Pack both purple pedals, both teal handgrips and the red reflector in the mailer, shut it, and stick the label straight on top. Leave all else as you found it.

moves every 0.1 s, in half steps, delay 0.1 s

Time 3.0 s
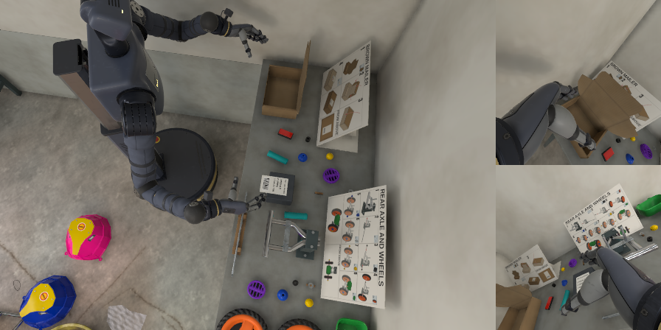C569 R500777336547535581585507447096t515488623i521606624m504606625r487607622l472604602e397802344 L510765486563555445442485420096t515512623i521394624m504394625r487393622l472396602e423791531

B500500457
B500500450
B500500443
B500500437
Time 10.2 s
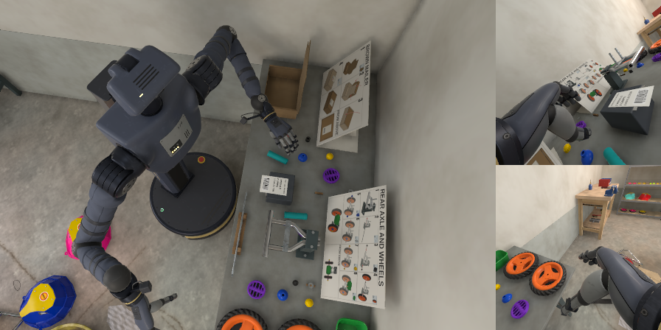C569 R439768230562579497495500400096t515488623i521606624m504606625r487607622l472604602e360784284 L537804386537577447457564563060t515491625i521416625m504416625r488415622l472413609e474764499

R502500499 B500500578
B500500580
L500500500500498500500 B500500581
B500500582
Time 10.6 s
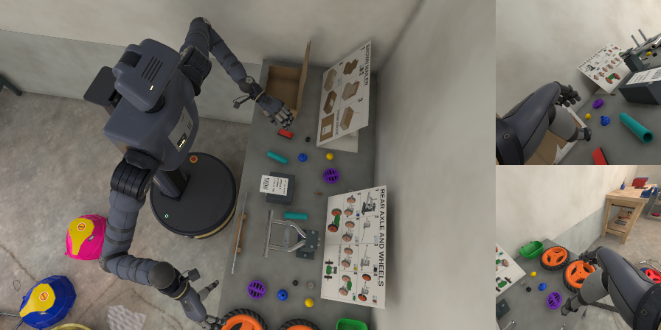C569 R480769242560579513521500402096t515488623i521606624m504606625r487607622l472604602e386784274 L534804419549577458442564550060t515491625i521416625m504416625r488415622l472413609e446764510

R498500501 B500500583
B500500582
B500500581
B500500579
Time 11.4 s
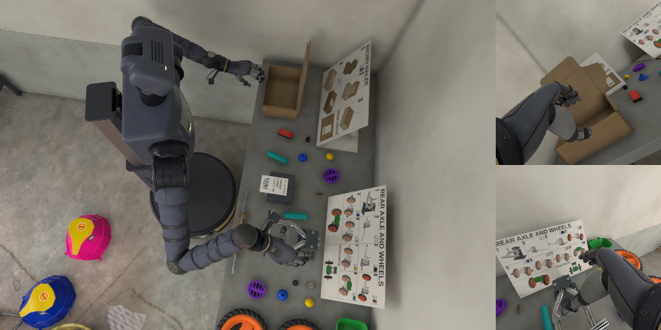C569 R541769290547579540565500424096t515488623i521606624m504606625r487607622l472604602e443784274 L505804471563577487425564516060t515491625i521416625m504416625r488415622l472413609e385764510

B500500561
B500500555
B500500549
R499500498 B500500543
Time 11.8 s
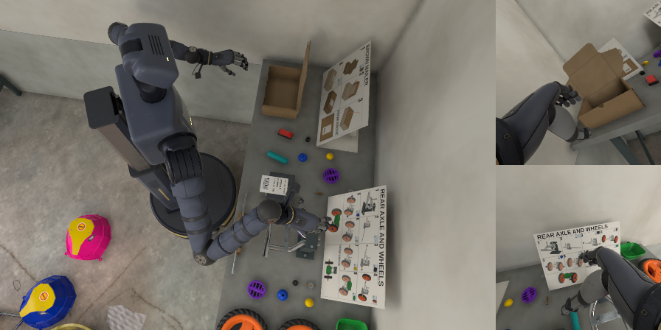C569 R557769316538579548578500437096t515488623i521606624m504606625r487607622l472604602e464784282 L488804487564577499423564501060t515491625i521416625m504416625r488415622l472413609e362764502

B500500537
B500500530
R500500497 L502500499 B500500523
L502500499500502500500 B500500516
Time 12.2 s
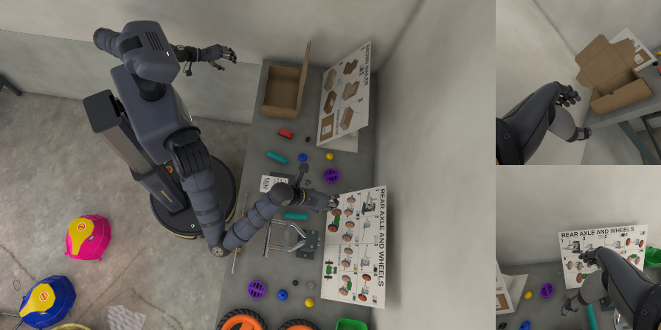C569 R565769333533579552585500447096t515488623i521606624m504606625r487607622l472604602e476785288 L476804494564577507424564492060t515491625i521416625m504416625r488415622l472413609e349764495

R500500497 L502500499 B500500508
R499500498
hold
hold
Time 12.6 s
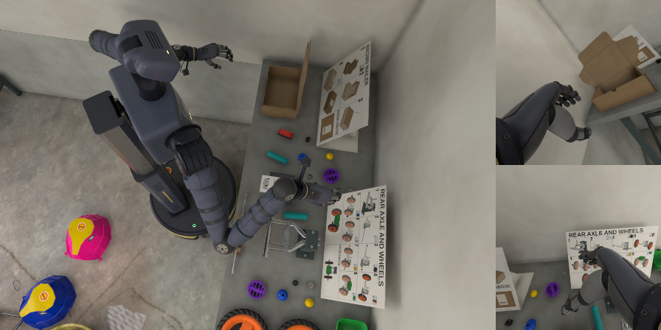C569 R566769337531579553586500450096t515488623i521606624m504606625r487607622l472604602e479785290 L473804496564577508424564491060t515491625i521416625m504416625r488415622l472413609e346764493

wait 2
Ri499500500m500493500r500499500
Ri497500500m500467494r500480501l501492504
Ri495500500m501445473r501448487l503463506
Ri495500500m502449457r502437457l507439486
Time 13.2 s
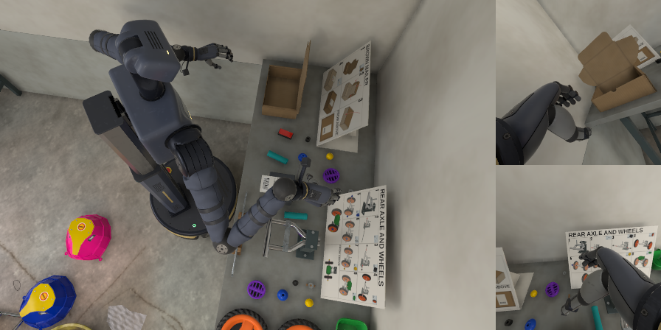C569 R566769337531579553586500450092t515488623i519606624m504584623r488594623l472599605e479785290 L473804496564577508424564491060t515491625i521416625m504416625r488415622l472413609e346764493

Rm502472461r502458447l506447460
Rr502486461l505473456
Rm500497492r501499487l501496474
Rm500499494r500500498l500500491
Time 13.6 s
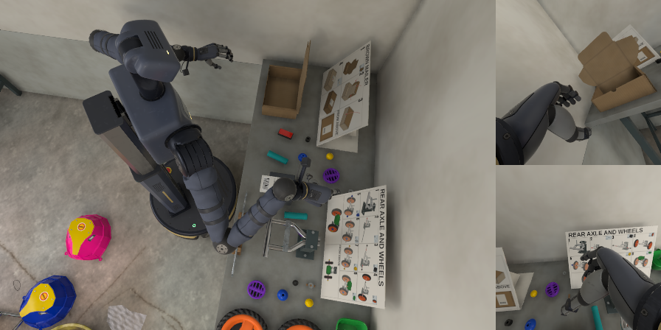C569 R566769337531579553586500450072t515488623i515605624m506544580r490540571l479538572e479785290 L473804496564577508424564491060t515491625i521416625m504416625r488415622l472413609e346764493

Rr500500498
Rm500501497r500500498l500500498
R503502503t500505501i500496501r500500497l500500497
R508510509500504500500t500504501i500492502l500500497
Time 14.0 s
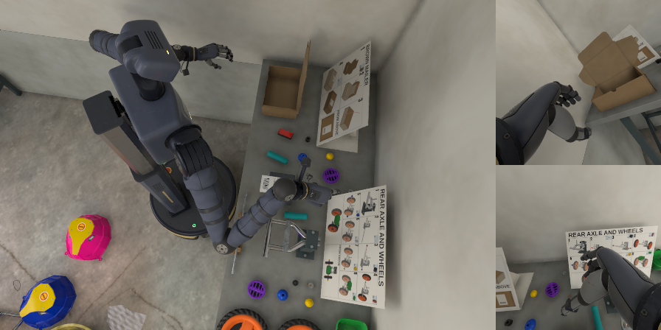C569 R566769337531579553586500450072t515488623i515605624m506543574r490540568l479539562e479785290 L473804496564577508424564491060t515491625i521416625m504416625r488415622l472413609e346764493

R516524515500512500500t500511503i500487504m500500498r500500497l501500497
R525546526500520500500t500501500i500500501m501500500r500501500l500500499
R533568535500526500500m500500501
R532578541500530500500r500500501
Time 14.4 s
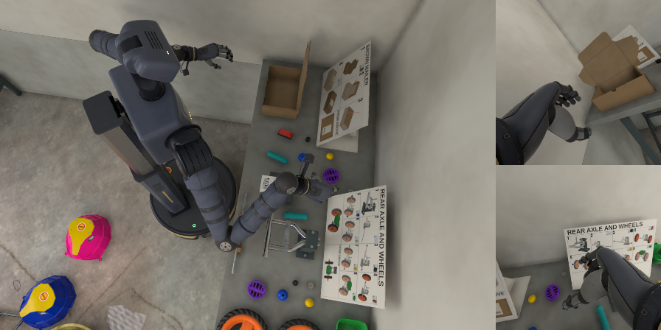C569 R570774341535579551582500442059t515496625i515596627m506544573r490540565l479539559e481786292 L473804496564577508424564491060t515491625i521416625m504416625r488415622l472413609e346764493

R530582545500534500500
R527584548500536500500t500499500
R526582549500536500500e515540574
R526582549499536498500e516536578
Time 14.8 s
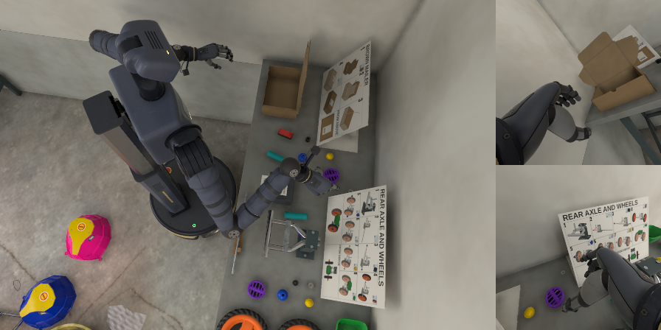C569 R578795351548579539562501422066t515492624i515601625m506544575r490540566l478539559e484795304 L473804496564577508424564491060t515491625i521416625m504416625r488415622l472413609e346764493

R527584548499536498500e514534585
R527584548500534500500e514530591
R529580546500534500500e515522589
R526578543500532500500e516514584
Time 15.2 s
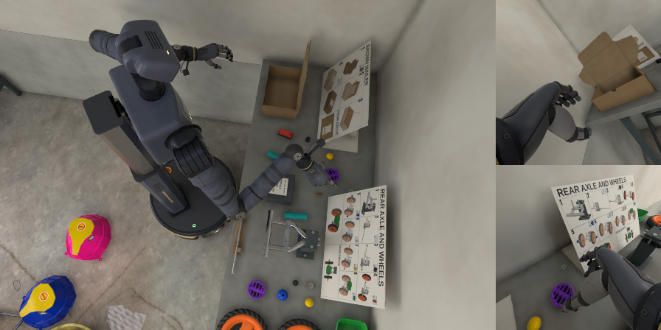C569 R584813361557579525539500408066t515492624i515601625m506544575r490540566l478539559e487802323 L473804496564577508424564491060t515491625i521416625m504416625r488415622l472413609e346764493

R523572536498526501500
R515554521498514501500
R508534509500506500500
R503518500
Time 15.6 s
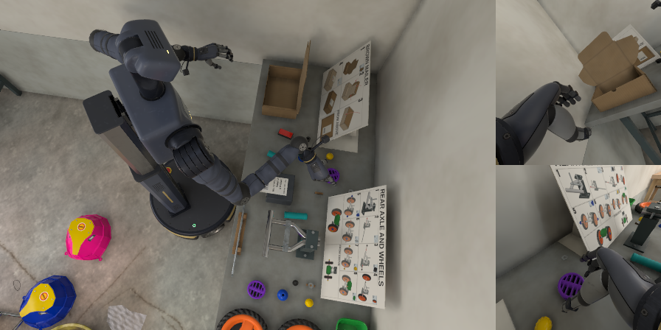C569 R589827368559579515524500403066t515492624i515601625m506544575r490540566l478539559e490804338 L473804496564577508424564491060t515491625i521416625m504416625r488415622l472413609e346764493

hold
hold
R501502502t500501500i500499500
R504516502t500504501i500495501
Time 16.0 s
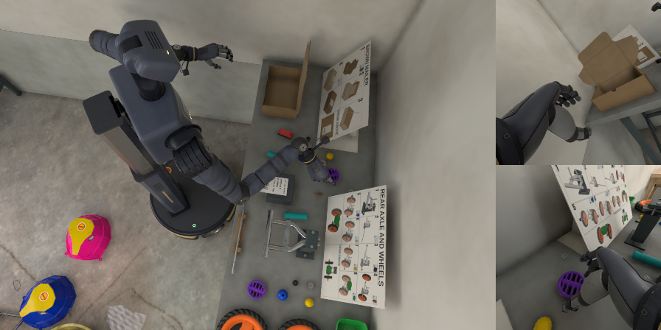C569 R589828367560579514524500403065t515492624i515601625m506544575r490540566l478539559e490804339 L473804496564577508424564491060t515491625i521416625m504416625r488415622l472413609e346764493

R510532502t500516503i500484503m500500498r500500498l501501499
R511540504t500504501i500497501m500500499r500501500l501500500
R510536502t500514501i500487501m500500498r500500498l500500499
R508528501t500524500i501476500m500500497r500500497l500500497
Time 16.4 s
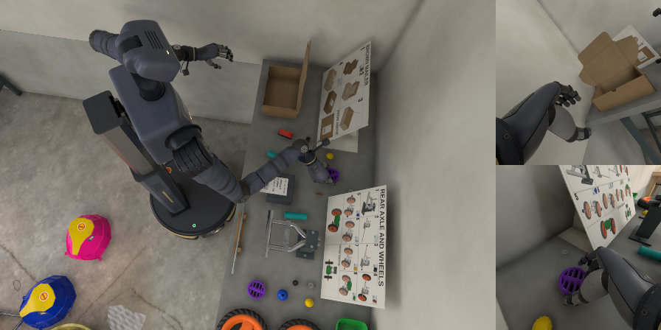C569 R591835368559579514524500403052t515501626i515592627m506544573r490540566l479539559e490804340 L473804496564577508424564491060t515491625i521416625m504416625r488415622l472413609e346764493

R506520500t501533498i502467497l501500497
R501512502t500495499i500506499m500500502r500500501l500500501
Rt499503500i500498500m501500500r500501500l500500501 L500500500
R500508500t500513499i501488499m500500497r500501498l500501498
